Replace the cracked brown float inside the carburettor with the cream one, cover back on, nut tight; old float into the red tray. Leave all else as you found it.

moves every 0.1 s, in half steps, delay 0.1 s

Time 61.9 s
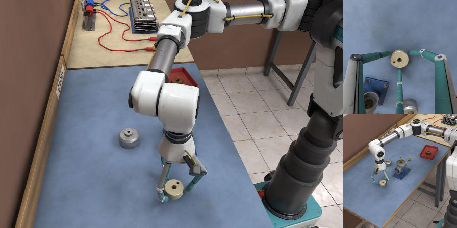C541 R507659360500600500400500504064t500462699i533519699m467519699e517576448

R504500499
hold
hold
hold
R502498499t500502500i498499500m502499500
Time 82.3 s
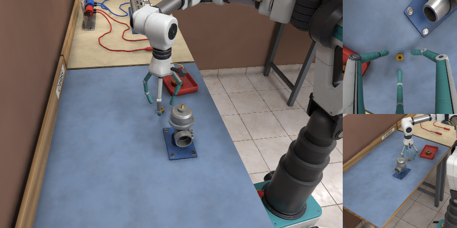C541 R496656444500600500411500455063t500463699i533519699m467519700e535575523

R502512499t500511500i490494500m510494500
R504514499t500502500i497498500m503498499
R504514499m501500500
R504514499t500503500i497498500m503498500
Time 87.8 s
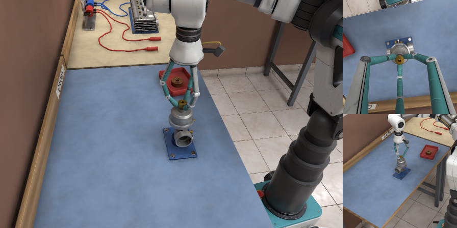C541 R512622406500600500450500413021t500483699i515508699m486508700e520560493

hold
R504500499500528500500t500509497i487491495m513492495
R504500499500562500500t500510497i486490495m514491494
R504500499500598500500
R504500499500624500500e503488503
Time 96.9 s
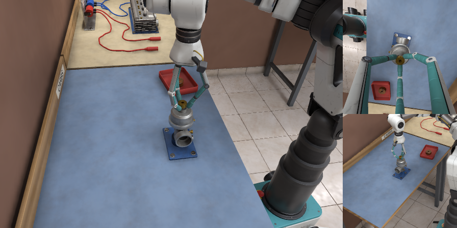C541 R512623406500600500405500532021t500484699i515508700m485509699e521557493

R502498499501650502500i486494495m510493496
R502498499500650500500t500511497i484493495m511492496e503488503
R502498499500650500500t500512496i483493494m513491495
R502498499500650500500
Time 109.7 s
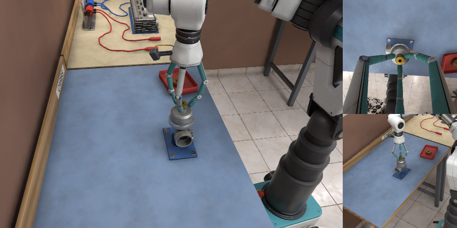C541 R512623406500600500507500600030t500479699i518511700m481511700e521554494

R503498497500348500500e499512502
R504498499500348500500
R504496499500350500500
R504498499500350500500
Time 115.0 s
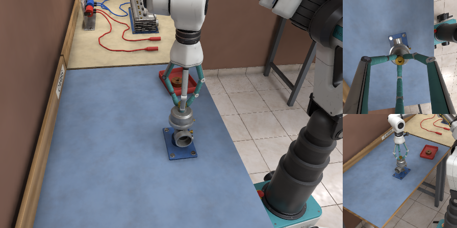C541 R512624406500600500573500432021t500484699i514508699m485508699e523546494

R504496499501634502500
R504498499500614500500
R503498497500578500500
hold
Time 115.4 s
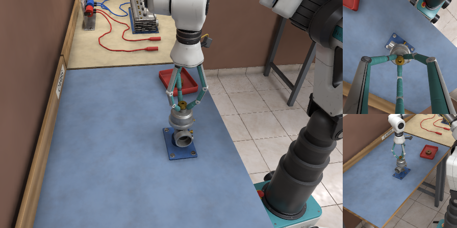C541 R512624406500600500518500402021t500484699i514508699m485508700e524544494

hold
hold
R502496499
hold
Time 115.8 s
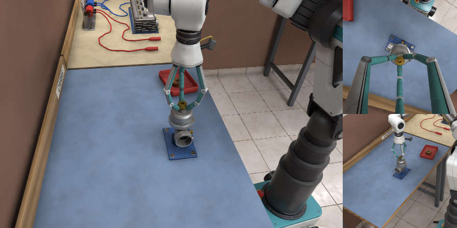C541 R512624406500600500510500401021t500484699i515509699m485508700e524544493

Rt500508497i488495496m512495496
Rt500503499i496498499m504498499
R503498497500492500500t500499500i501500500m499500500
R503498497500468500500t500498500i501501500m499500500
R501498498500438500500t500498500i501501500m499501500e499506504
R502498499500404500500t500498500i502501500m498501500
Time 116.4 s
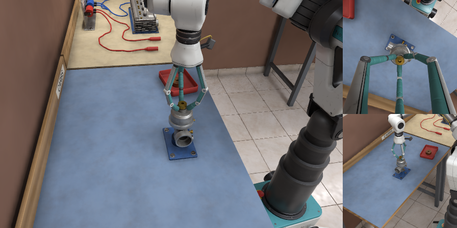C541 R512624406500600500523500403025t500481699i516510700m483509700e524545493

R502496499500378500500t500498500i502501500m498502500
R502496499500360500500
R501498498500350500500t500499500
R501498498500348500500e494524502
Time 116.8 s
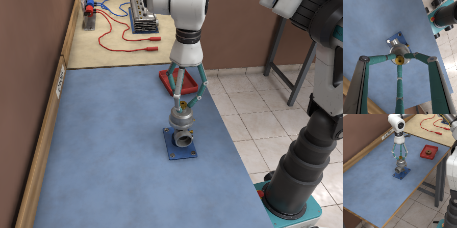C541 R512624406500600500572500431030t500479699i518510700m481511700e524546494

R503498497500346500500i501500500
R504498499500346500500
R504498499500346500500
R502498499500346500500e495516505
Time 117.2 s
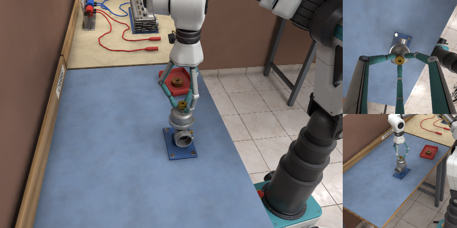C541 R512624406500600500599500515030t500479699i519510700m481511700e522551494

R501498498500346500500
R503496497500346500500
R503496497500346500500
R504498499500346500500
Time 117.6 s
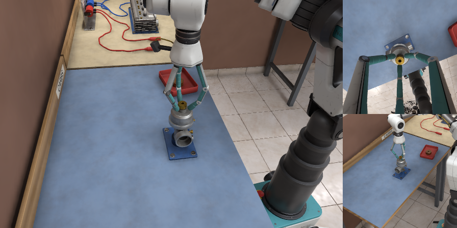C541 R512623406500600500565499576030t500479699i519510700m481511700e522552494

R504498499500346500500e498518507
R504498499500344500500
R503498497500344500500
R503496497500346500500e499512504
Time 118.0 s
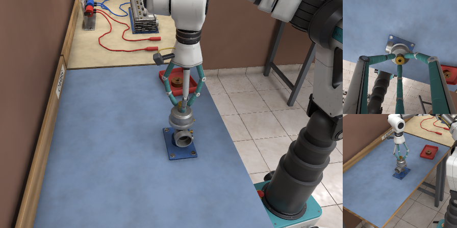C541 R512623406500600500478500598030t500479699i519510700m481511700e521556493

R504498499500346500500
R504496499500346500500
R502498499500346500500
R502500499500346500500
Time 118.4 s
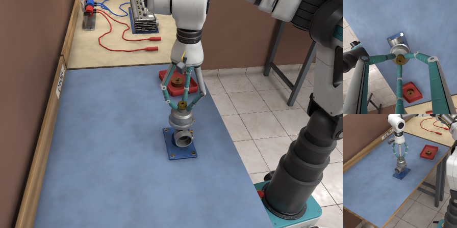C541 R512623406500600500414500551030t500479699i519510700m481511700e521557493

R502498499500348500500e499514504
R504498499500362500500
R504496499500384500500
R502496499500422500500
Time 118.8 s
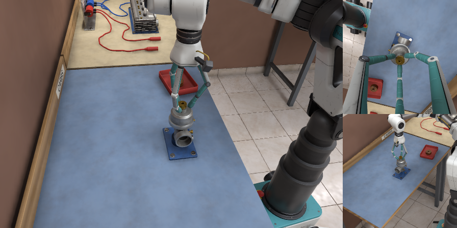C541 R512623406500600500401500486030t500479699i519510700m481511700e521559494

R502498499
hold
hold
hold
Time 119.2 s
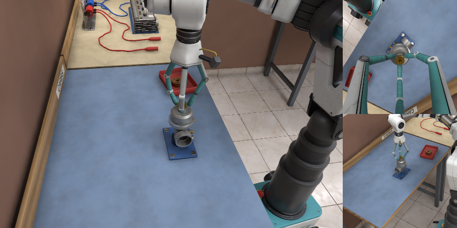C541 R512623406500600500408500461030t500479699i519510700m481511700e521560494

hold
Rt500502501i497498500m504498500
R503498497502502499500t500504501i495497500m506497500
Rt500505500i495497499
R504496499500504500500t500506499i499500499m502499499
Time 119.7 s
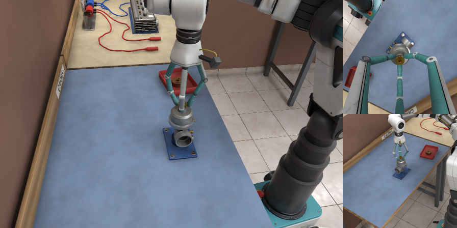C541 R512623406500600500408500462024t500482700i516509700m484509701e520560493

R504496499500504500500t500504498i494497498m506497497
R502496499500510500500t500509497i487493496m514492495
R501498498500530500500t500514495i480488492m520488492
R503496497500556500500t500515495i479488492m521487492
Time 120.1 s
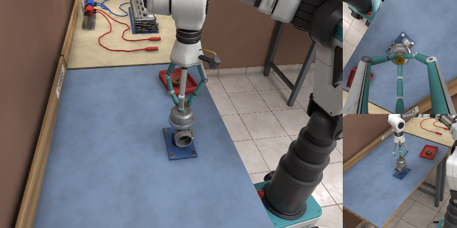C541 R512624406500600500406500467021t500484699i515508699m486509700e520560493

R503496497500588500500e503488503
R504496499501614502500i479491492
R504496499501632502500
R504496499501640502500m519486492
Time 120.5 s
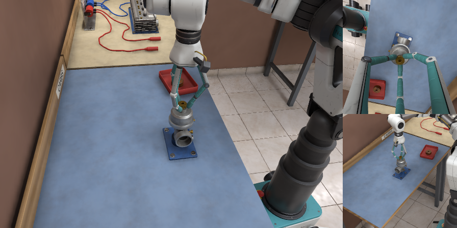C541 R512624406500600500402500519020t500484699i515507699m486509700e521558493

R504496499500644500500
R502496499500644500500e504488505
R502496499500646500500
R504496499500646500500
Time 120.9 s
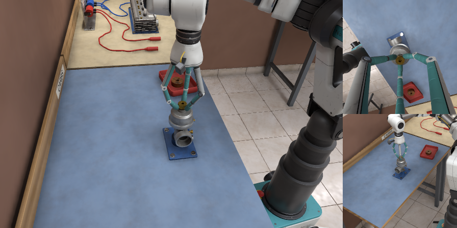C541 R512624406500600500442500581020t500484699i515507699m486509700e521556493

R504498499501646502500
R504498499501644502500i478492492m518485492e504488507
R504496499501636502500
R504496499500624500500
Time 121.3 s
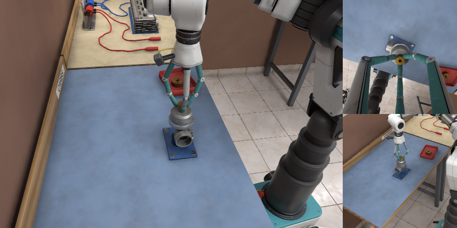C541 R512624406500600500514500599020t500484699i515508699m485508700e521554494

R504496499500610500500
R504496499500596500500i479490492m520488492
R504496499500582500500e503490503
R504496499500570500500
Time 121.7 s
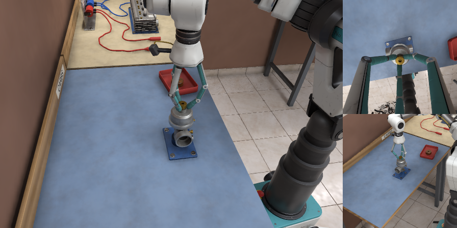C541 R512624406500600500563500578020t500484699i514509699m485508700e522553494

R504496499500560500500
R504496499500556500500
R504496499500554500500
R504496499500554500500
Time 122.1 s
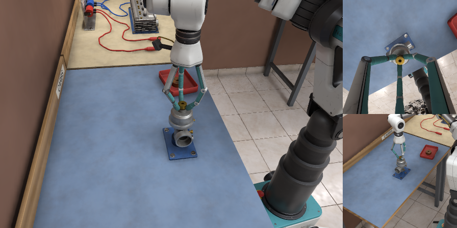C541 R512624406500600500584500554020t500484699i515509699m485508700e522552494

R504496499500554500500
R504496499500554500500
R504496499501556502500i480489492m520489492
R504496499501554502500
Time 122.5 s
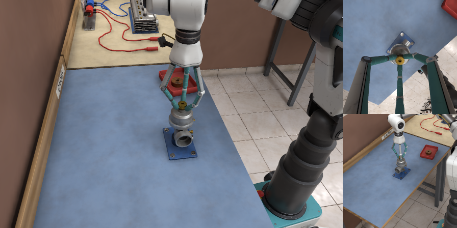C541 R512624406500600500596500528020t500484699i515507699m486509700e522551494

R504496499502544499500i478492492m519486492
R502496499500534500500i477494492m517484492
R502496501500524500500
R504498499500494500500
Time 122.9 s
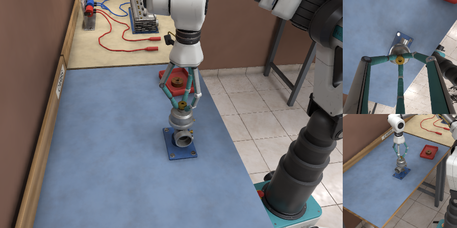C541 R512624406500600500600500507020t500484699i516506699m488510699e522551494

Ri476496492m516482492
hold
hold
hold
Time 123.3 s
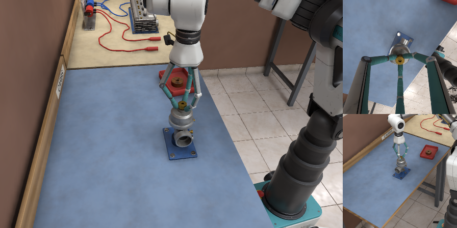C541 R512624406500600500599500513020t500484699i515507699m487509700e522551494

R504498499501506502500t500520493i471492489m522479489
R504498499501514502500t500534485i454482476m539470476
R504496499501518502500t500546476i441474462m552462461
R504496499500522500500m552462461
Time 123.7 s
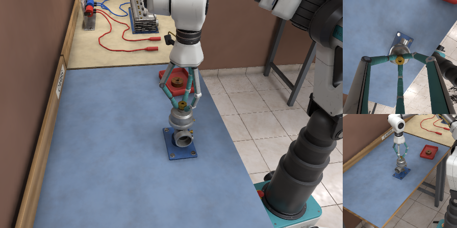C541 R512624406500600500600500508019t500485698i515506699m488510699e522551494

R506496500500522500500i441475461m552460460
R506496500500524500500
R506496500500524500500m551459461
R506496500500524500500i440476462
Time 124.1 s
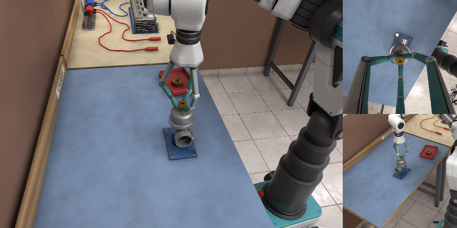C541 R512624406500600500600500497018t500485698i515506699m488510699e522551494

R506496500500524500500
R506496500500522500500i440477462m550458461
R506496500500520500500
R506496500500516500500
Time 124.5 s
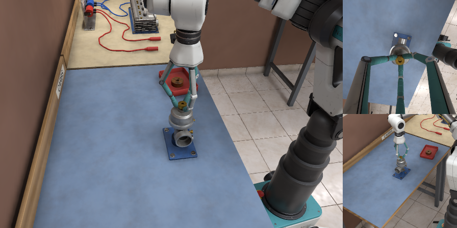C541 R512624406500600500599500485018t500485698i514506699m488510699e523550494

R506496500500512500500i440478462m550457460
R506496500500510500500
R506496500500508500500
R506496500501508502500t501545477i439479461m550456460
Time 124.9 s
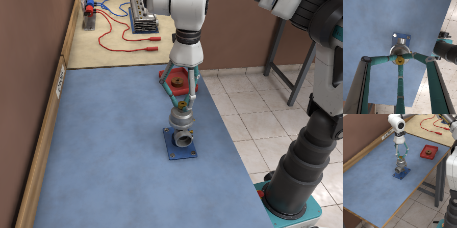C541 R512624406500600500598500480018t500485698i514506699m488510699e523550494

R506496500501510502500
R506496500500510500500
R506496500502510499500t501545477m549455460
R506496500502510499500
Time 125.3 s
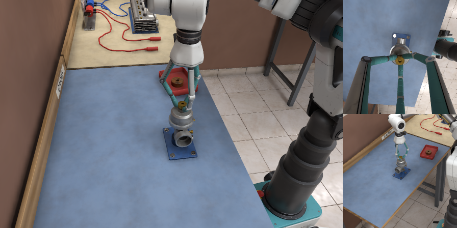C541 R512624406500600500597500476018t500485698i514506699m487510699e523550494

R504498499500498500500t501545477i439480462
hold
hold
hold
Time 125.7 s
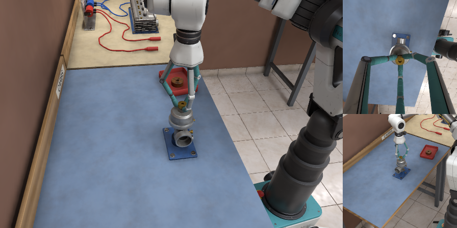C541 R512624406500600499597500478018t500485698i514507699m487510699e523550494

Rt501545477i439480462m549454459
R504496499501500502500t501530487i460482479m538470477
R504496499502494499500t500507498i489497497m509492497
R509494487498486501500t500495502i506497501m490523508
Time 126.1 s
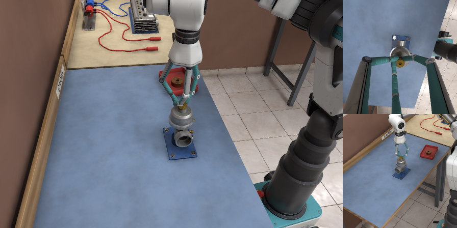C541 R511624408499600500598501478014t500490696i508509698m494483692e523550495

R508496483500480500500t500493502i508498502m489523508
R509496487500480500500t500493501i506499500m491522506
R510498493502484499500t500496500i502500500m496516503
R506492498500488500500t500493500i505504499m494511500
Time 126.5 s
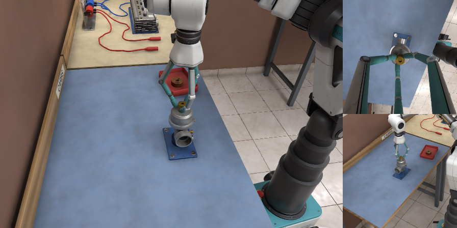C541 R512624406500600500599500487025t500481699i517508699m482505699e522550493

R502476499t500486500i511508500m491510500
R502454499t500481500i514509500m488510500
R502424499t500483501i514509501m487508501
R502402499t500492501m491505500
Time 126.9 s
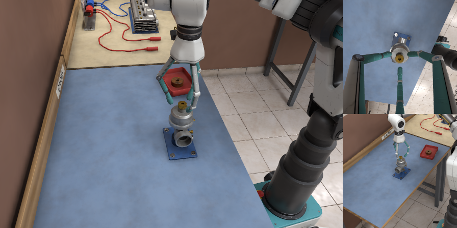C541 R512618406500600500600500491062t500461699i532518699m469518700e523549494

R504388499
R504386499
R504400499e515452494
R504420499e513460494
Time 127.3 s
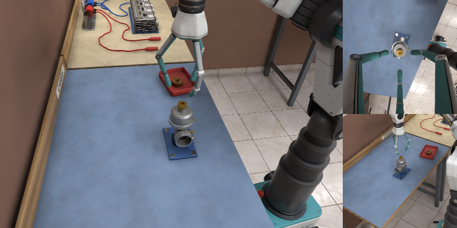C541 R512602406500600500600500491070t500458700i536521700m464521699e525542493

R504448499e507478496
Re504490499
hold
hold
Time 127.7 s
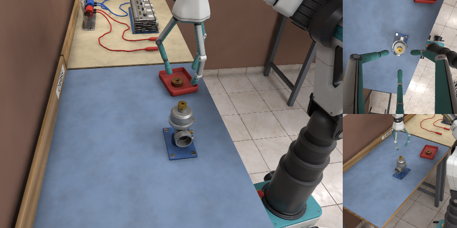C541 R513596406500600500600500491070t500458700i536521700m464521699e526538492

hold
hold
hold
hold
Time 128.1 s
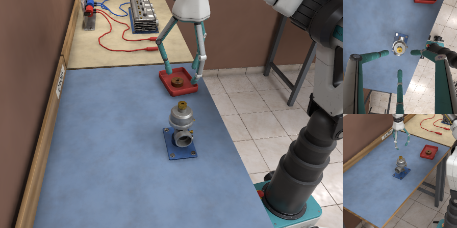C541 R513596406500600500600500491070t500458700i536521700m464521699e526538492

hold
hold
hold
hold
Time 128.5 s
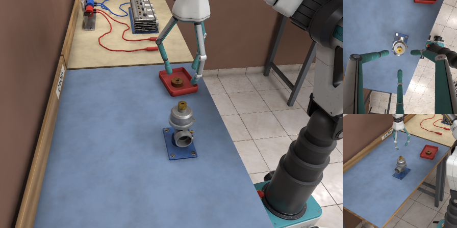C541 R513596406500600500600500491070t500458700i536521700m464521699e526538492

done
